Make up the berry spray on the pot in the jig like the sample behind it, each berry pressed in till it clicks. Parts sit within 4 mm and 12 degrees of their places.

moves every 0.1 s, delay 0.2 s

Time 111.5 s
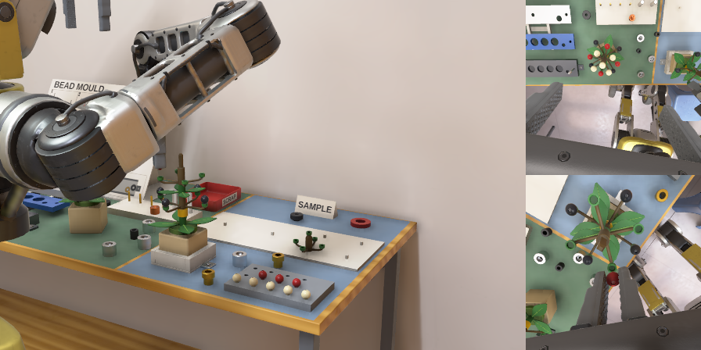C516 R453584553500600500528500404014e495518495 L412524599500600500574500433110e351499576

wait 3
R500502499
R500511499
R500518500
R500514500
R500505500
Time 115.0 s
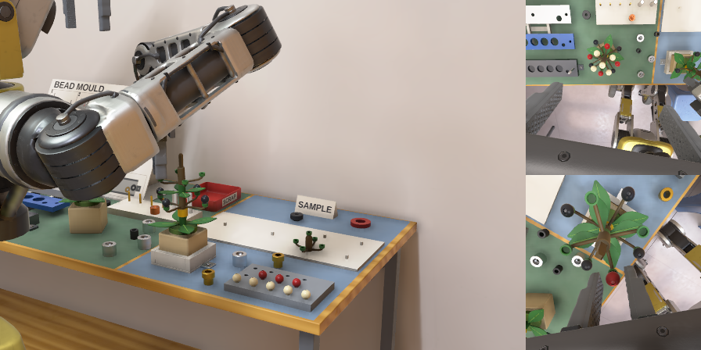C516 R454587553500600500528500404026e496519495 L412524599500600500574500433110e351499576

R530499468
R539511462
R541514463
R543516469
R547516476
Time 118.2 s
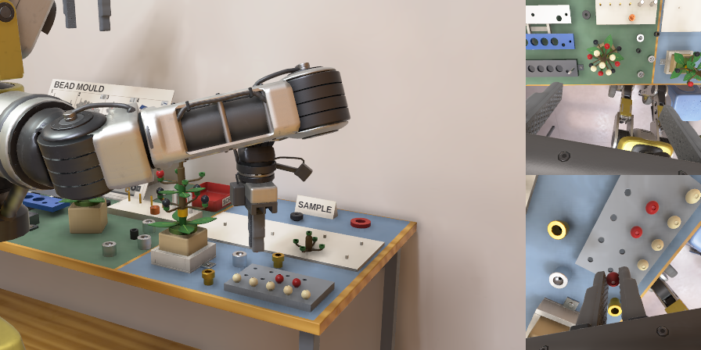C516 R496610534500600500522500402014e517536466 L412524599500600500574500433110e351499576

R474466528500507500500
R474466527500507501500
R475466527500506500500
R475466527500506500500
R474466527500507500500
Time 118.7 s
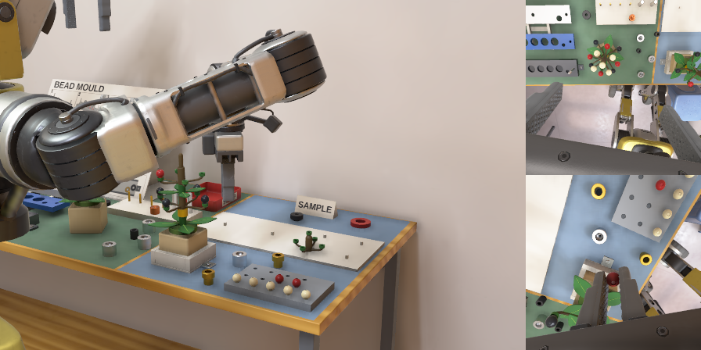C516 R482591549500600500510500401014e509526481 L412524599500600500574500433110e351499576

R477475524500506500493
R483491518500504500500
R490501511
R496503505500501501500
hold
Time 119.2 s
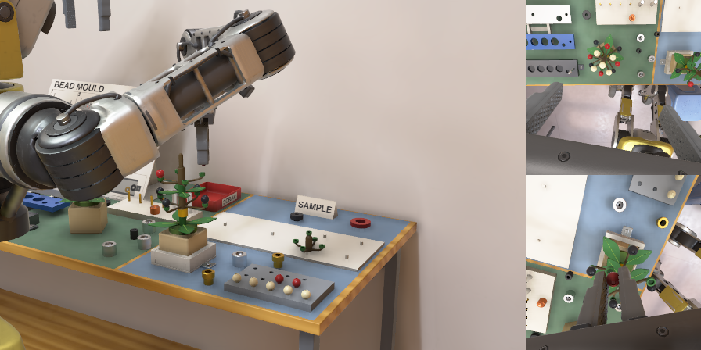C516 R473583558500600499502499400014e500522492 L412524599500600500574500433110e351499576

hold
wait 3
R501501500
R501510500
R500518500
R500515499
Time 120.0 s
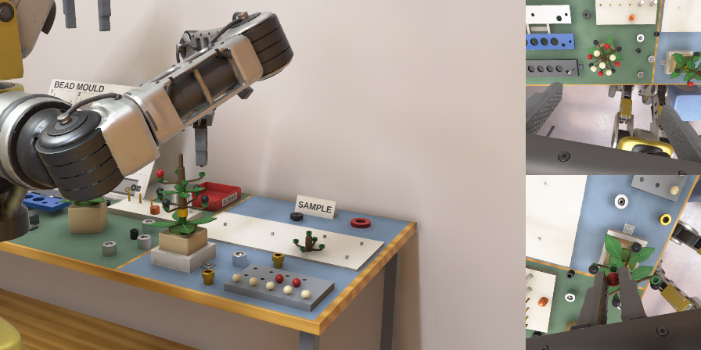C516 R473586559500600500502500400014e500523492 L412524599500600500574500433110e351499576

hold
hold
R500502500
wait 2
R500506500
R500511500
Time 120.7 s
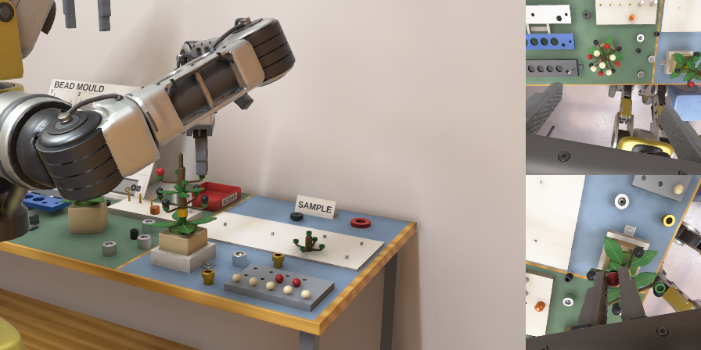C516 R473588559500600500502500400014e501524493 L412524599500600500574500433110e351499576

R500515499
R500517499
R501516499
R500513499
R500506499
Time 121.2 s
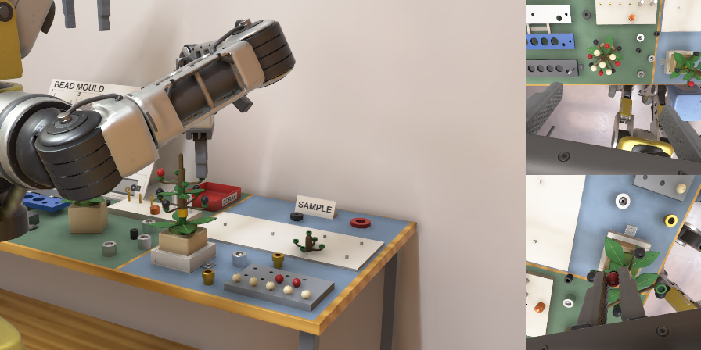C516 R473590559500600501502501400014e501525493 L412524599500600500574500433110e351499576

R500499499
R500492499
R500488499
R500489500500500500500
hold
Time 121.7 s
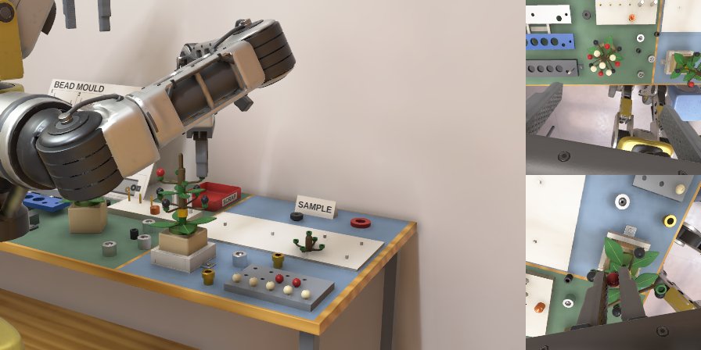C516 R473587559500600500502500400014e501524492 L412524599500600500574500433110e351499576

hold
hold
hold
R500503500
R500506500500500500512
R500506500
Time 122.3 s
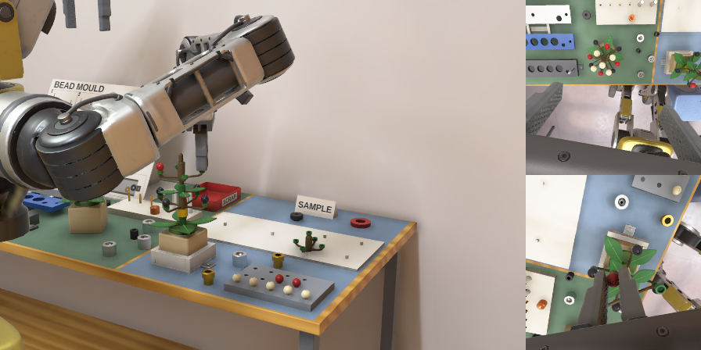C516 R473586559500600500502500400014e500523492 L412524599500600500574500433110e351499576

hold
hold
R500497499
R502484498
R506473494500499500500
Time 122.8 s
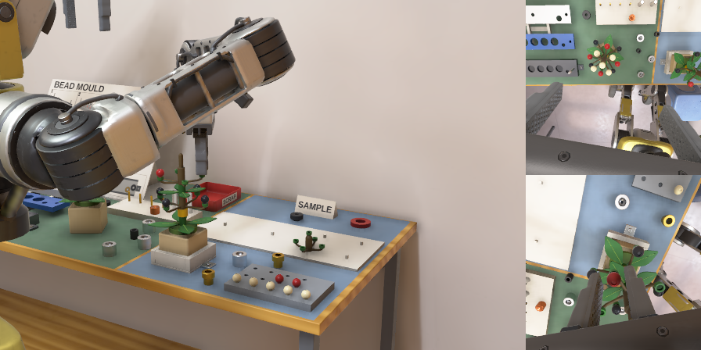C516 R473588559500600500502500400026e501524492 L412524599500600500574500433110e351499576

R517488483500496500500
R529512472500494500500
R535527467500493500500e525510466
R535529467500493500500
R534528467499493500500
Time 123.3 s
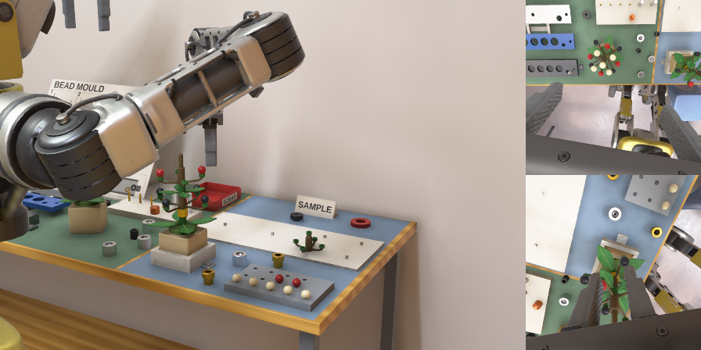C516 R484587548500600500509500400026e508524480 L413524599500600500574500433110e351499576

R535529466499493500500
R535529467500493500500
R533530468500493500500
R530535471500494500500
R526540475500495500500
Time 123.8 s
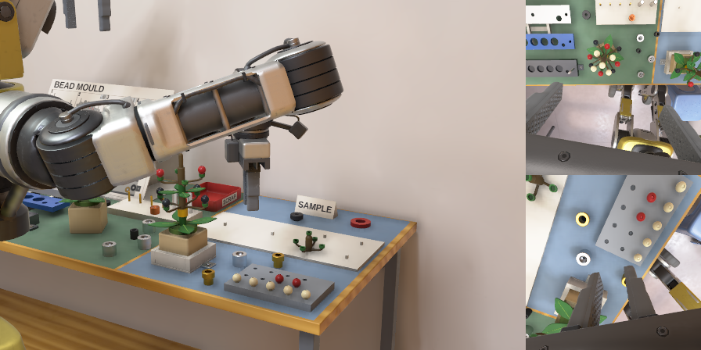C516 R502603530500600500523500403026e517533461 L412524599500600500574500433110e351499576

R516545484500497499500e504517491
R507547494
R502538499500499500500
R500526500
R500513500
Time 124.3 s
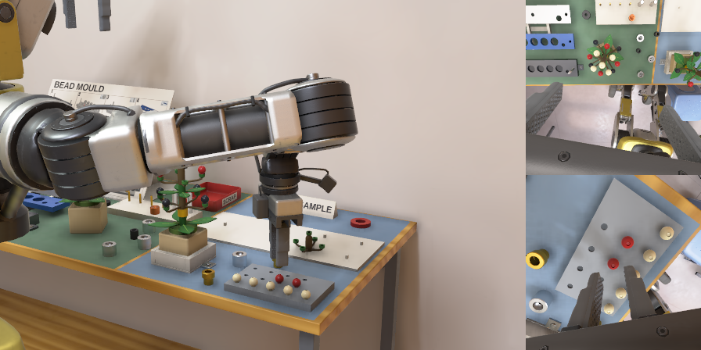C516 R510625523500600500528500404026e520543457 L412524599500600500574500433110e351499576

hold
hold
hold
hold
R500500500500500500487
hold
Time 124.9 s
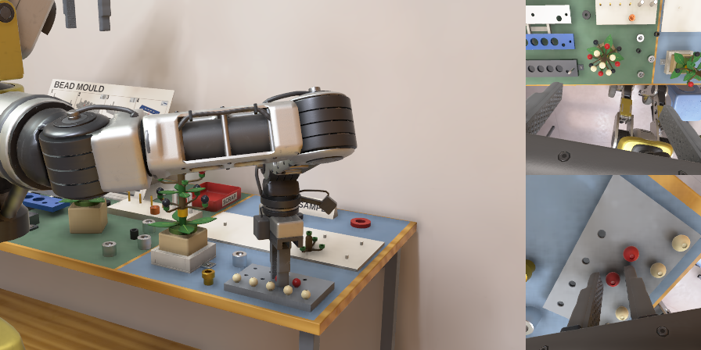C516 R510628523500600500528500404025e520544457 L412524599500600500574500433110e351499576

hold
R500500500500500500497
R499491501
R499473501
R495459504500498500500
R487453510500494500500
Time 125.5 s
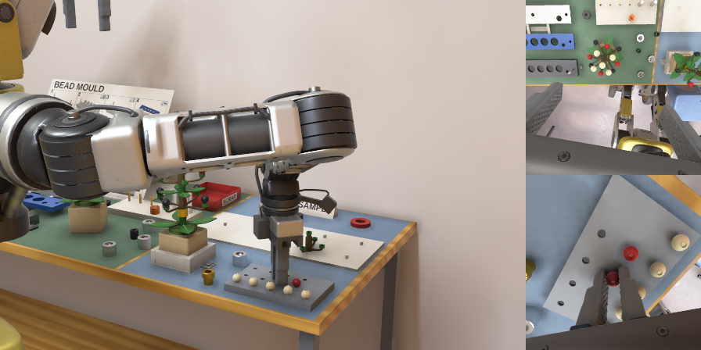C516 R509626523500600500528500404014e520542456 L413524599500600500574500433110e351499576

R478455518499490500500e494477515
R471460525499487500500e491477527
R467465529500485500500
R465467530500484500500
R465468530500484500500
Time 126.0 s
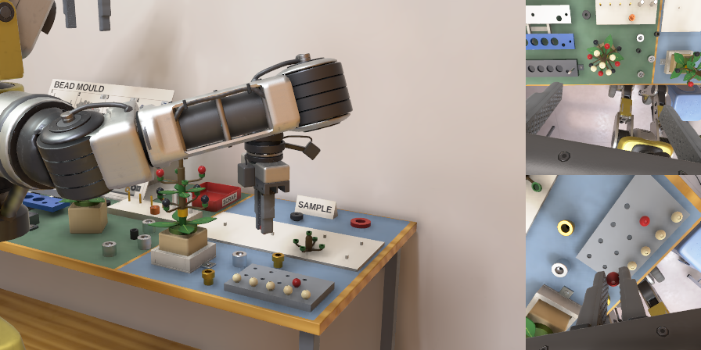C516 R497601533500600500546500411014e516531465 L412524599500600500574500433110e351499576

R465468530500484500500
R465468530500484500500
R465468530500484500500
R465468530500484500500
R465468530500484501500
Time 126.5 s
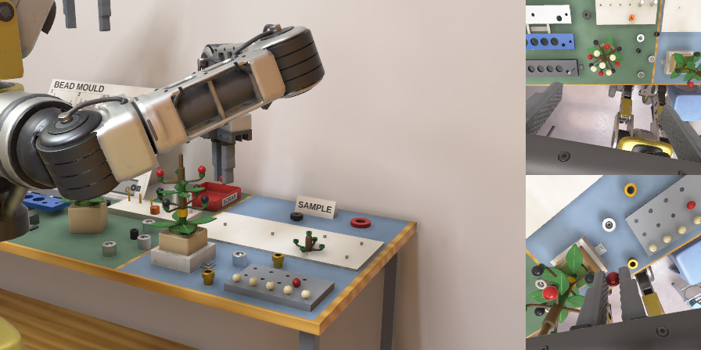C516 R480585548500600500568499427014e506524484 L412524599500600500574500433110e351499576

R465478529501485501493
R467495528501485500500
R475514522500488500500
R488528511500494500500
R497527503
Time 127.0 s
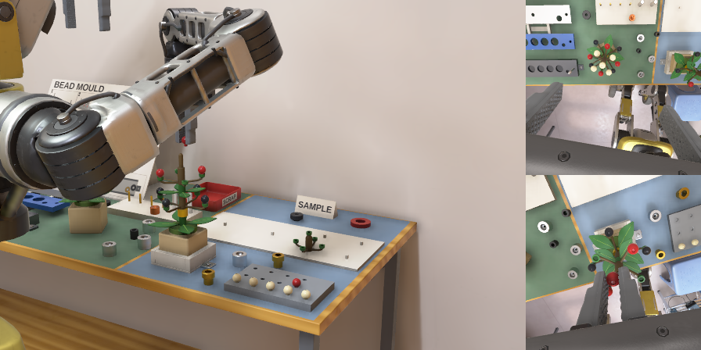C516 R461576564500600499587500451014e493523500 L412524599500600500574500433110e351499576

R500514500
hold
hold
hold
hold
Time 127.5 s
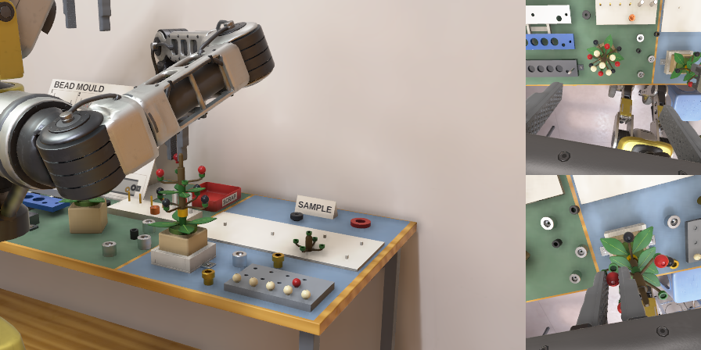C516 R460584565500600500588500452014e494526501 L412524599500600500574500433110e351499576

hold
R501501500
R501510500
R500519500e501505501
R500515500
hold
R500503500
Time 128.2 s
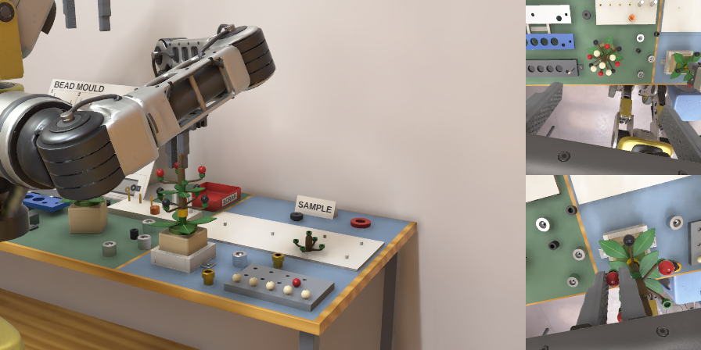C516 R460588565500600500588500452014e494527502 L412524599500600500574500433110e351499576

hold
hold
R500507500
R500511500
R500515500
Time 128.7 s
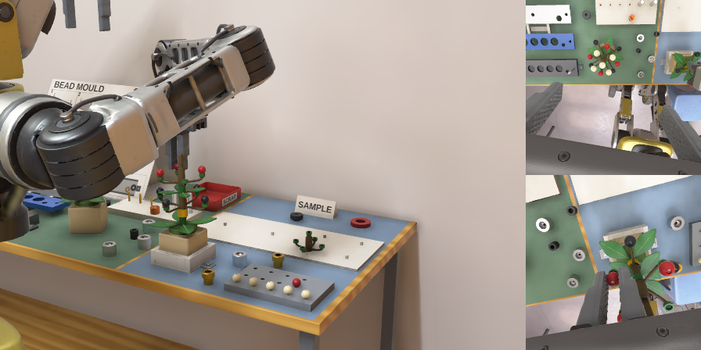C516 R460589565500600500588500452014e494528502 L412524599500600500574500433110e351499576

R500517500
R500516500
R501514499
R501506499
R501499499
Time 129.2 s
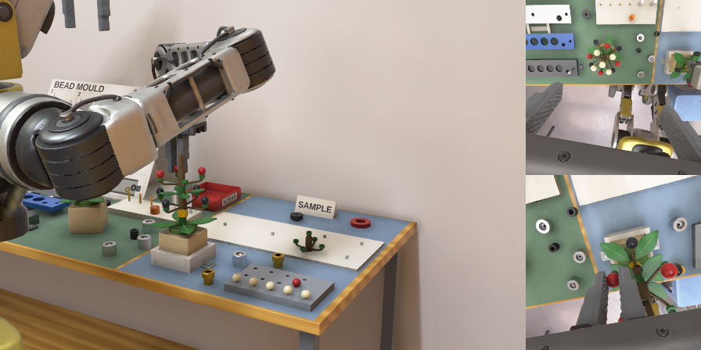C516 R460590566500600501587501452014e494528502 L412524598500600500574500433110e351499576

R501493499
R501488499
R500489500
hold
hold
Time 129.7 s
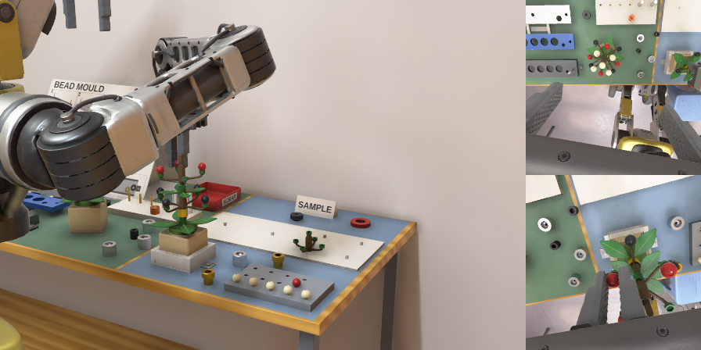C516 R460586565500600500588500452014e494527501 L412524599500600500574500433110e351499576

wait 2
R500503500
R500506499500500499512
R500507499
R501506500499500500500
hold
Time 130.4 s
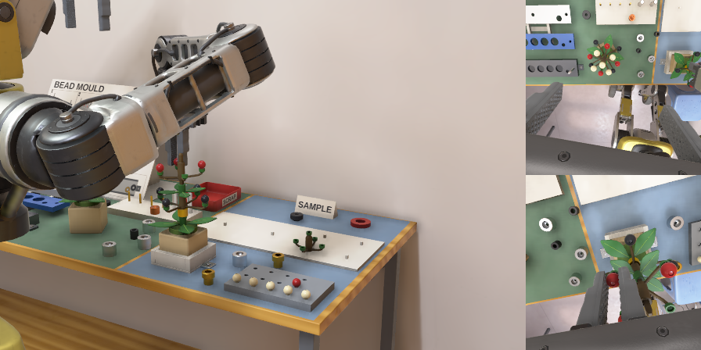C516 R460588565500600500588500452026e494527501 L412524599500600500574500433110e351499576

R500497500
R500483499
R502469499
R514468494
R527477488
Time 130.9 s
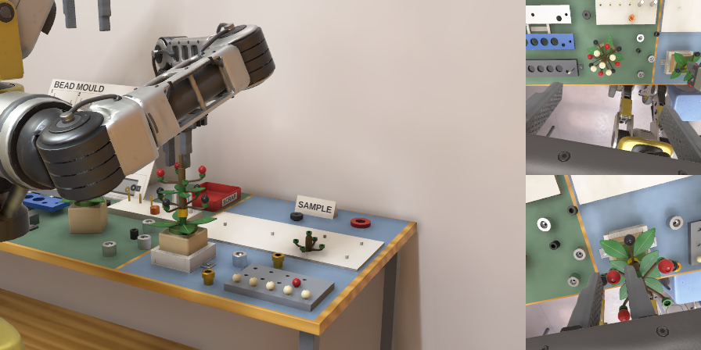C516 R461581565500600500588500452026e493525501 L412524599500600500574500433110e351499576

R538495483
R543512481
R545521479
R544521477
R542520474
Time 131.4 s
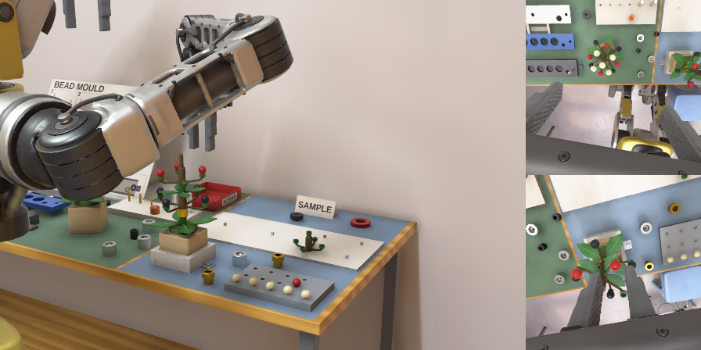C516 R478579558500600500588500452026e504525488 L412524599500600500574500433110e351499576

R540520472
R537521469e518509465
R535521466e516509463
R533520463e514510460
R530521461e512512460
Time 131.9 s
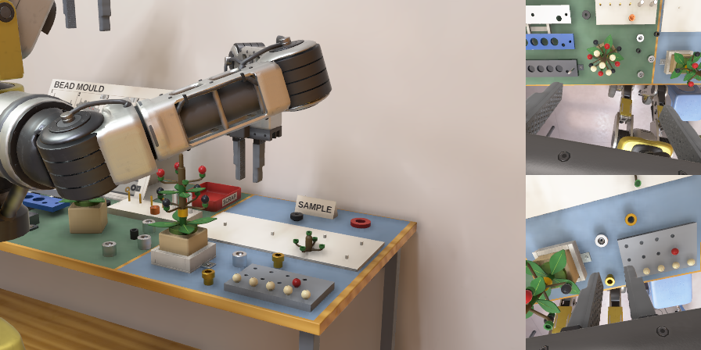C516 R499590542500600500588500452026e515531469 L412524599500600500574500433110e351499576

R528524462e509512461
R525529465
R519538472
R513544481
R507548491
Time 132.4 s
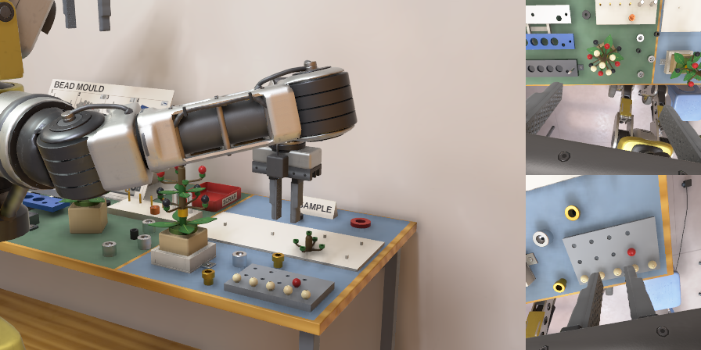C516 R515606521500600500588500452026e520539450 L412524599500600500574500433110e351499576

R503546497
R500537500
R500525500
R500512500
hold
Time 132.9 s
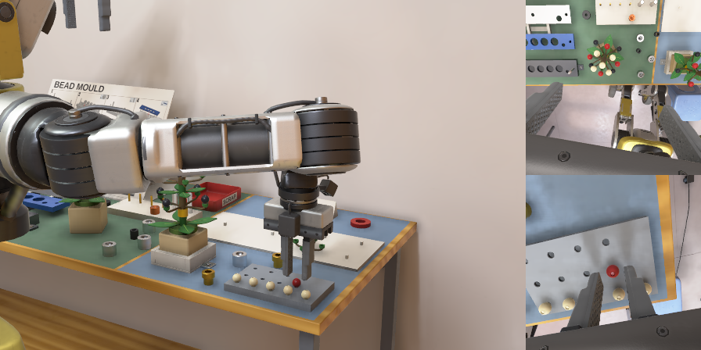C516 R517628519500600500588500452026e521548451 L412524599500600500574500433110e351499576

hold
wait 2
R500500500500500500487
hold
hold
R500500500500500500497
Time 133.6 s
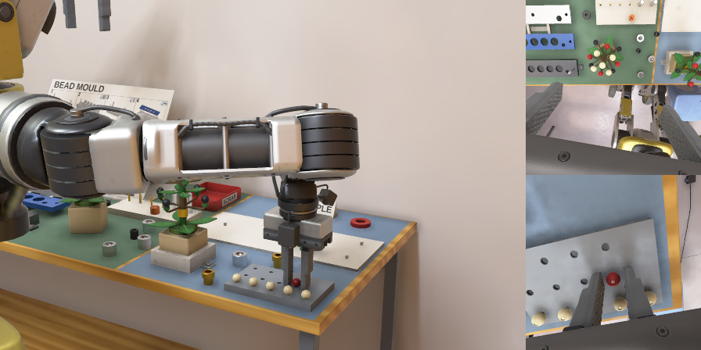C516 R517628519500600500588500452015e521549451 L412524599500600500574500433110e351499576

R499492501
R497477501
R490466505e499484499
R480463511e498481508
R470465516e497482516
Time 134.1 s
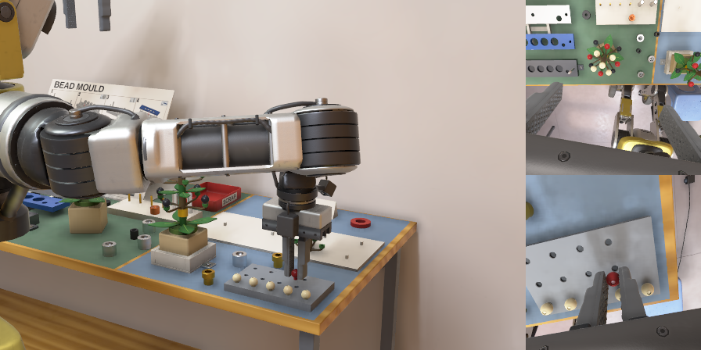C516 R515620520500600500588500452014e520545450 L412524599500600500574500433110e351499576

R465469518e496484521
R463471519
R463471520
R463472520
R463472520
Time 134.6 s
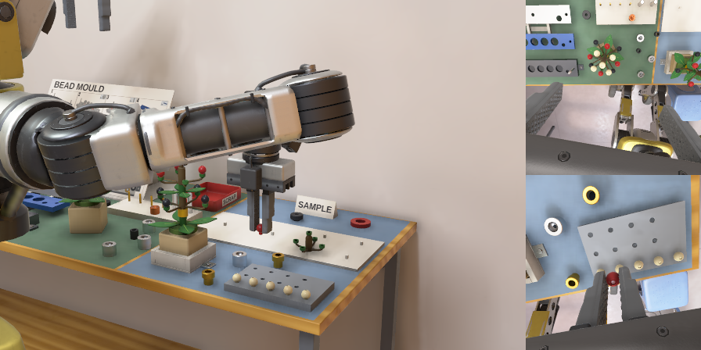C516 R495601531500600500588500452014e518536461 L412524599500600500574500433110e351499576

R463471519
R463471519
R463472520
R463472520e480480528
R467480517500500500493
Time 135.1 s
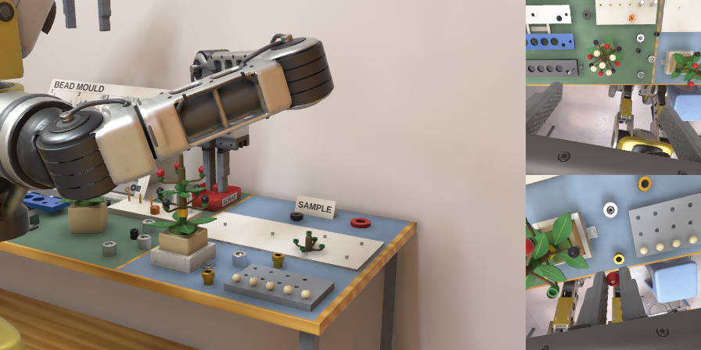C516 R477588540500600500588500452014e511528477 L412524599500600500574500433110e351499576

R475494512
R486504507
R495504503
hold
hold
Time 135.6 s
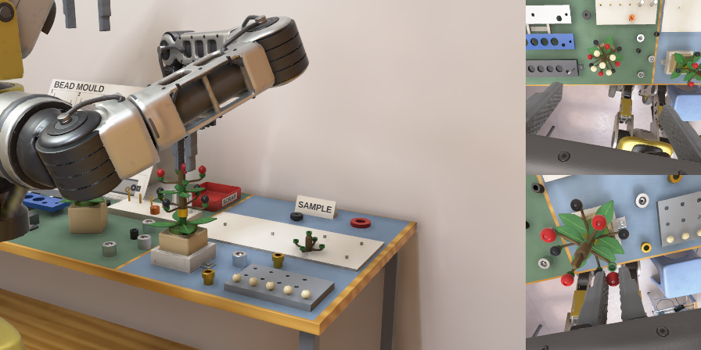C516 R466583546500600500588500452014e505523486 L412524599500600500574500433110e351499576

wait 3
R500502500
R500511500
R500519500
R500514500
R500505500
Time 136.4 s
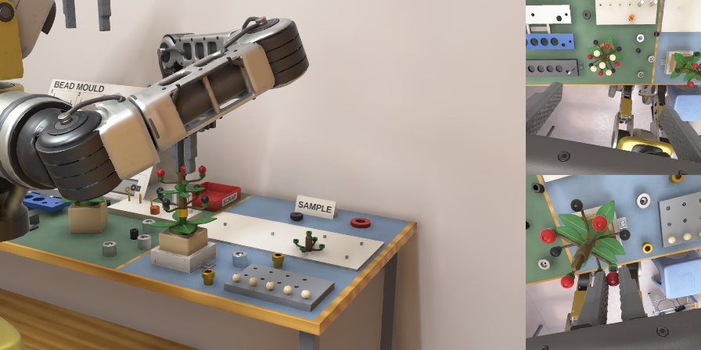C516 R466588546500600500588500452014e506526486 L412524599500600500574500433110e351499576

hold
hold
hold
R501506500
R501511500
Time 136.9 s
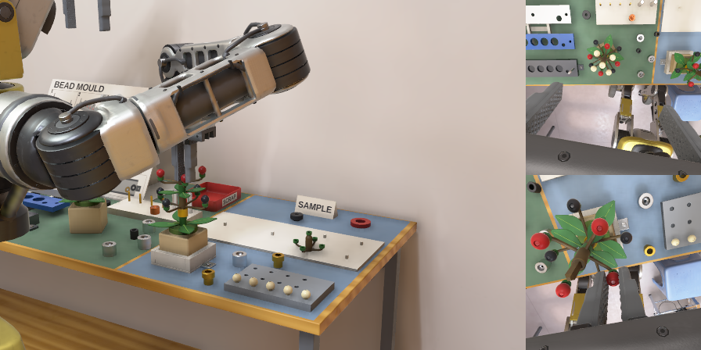C516 R466589546500600500588500452014e506526486 L412524599500600500574500433110e351499576

R501515500
R500517500
R500516500
R500512500
R500504500
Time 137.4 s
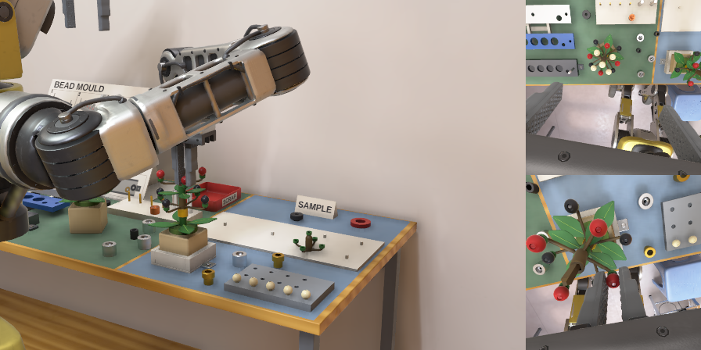C516 R466591546501600501587500451014e506527486 L412524598500600500574500433110e351499576

R500497500
R500490500
R500486500
R500489500
R500495500
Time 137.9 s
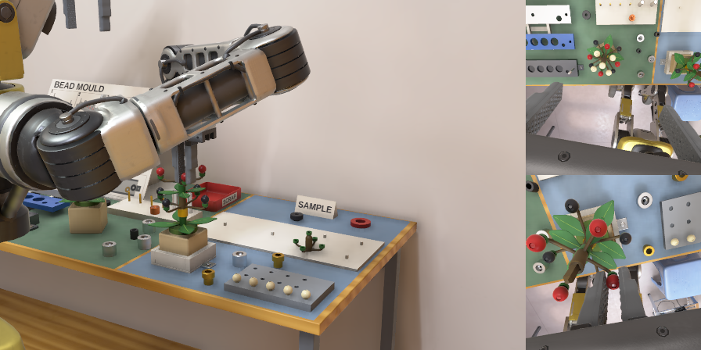C516 R466587546501600500588499452014e506526486 L412524599500600500574500433110e351499576

hold
hold
hold
R500505500
R500510500500500500512
R500510500
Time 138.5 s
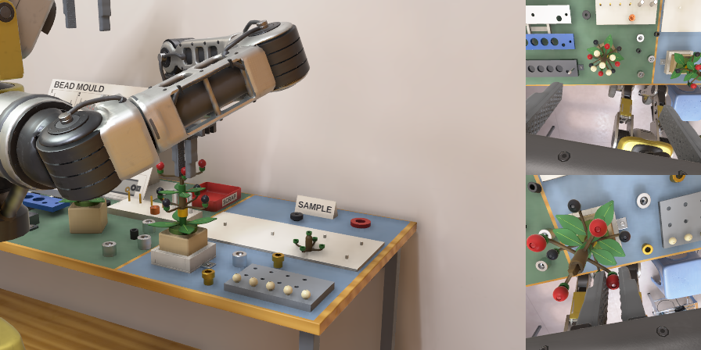C516 R466587546501600500588500452014e506525486 L412524599500600500574500433110e351499576

hold
hold
R500497500
R500483500
R504471502502501500500
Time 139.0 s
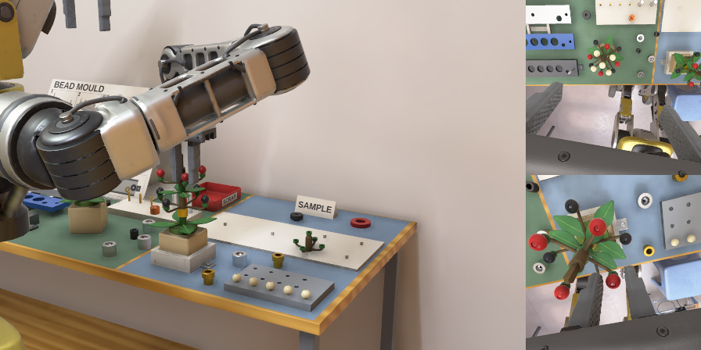C516 R466589546500600500588499452026e506526486 L412524599500600500574500433110e351499576

R521480508506503496500
R540499514510504493500
R549513517512505491500
R551518517513506490500e510507486
R551519518513506490500e509508488
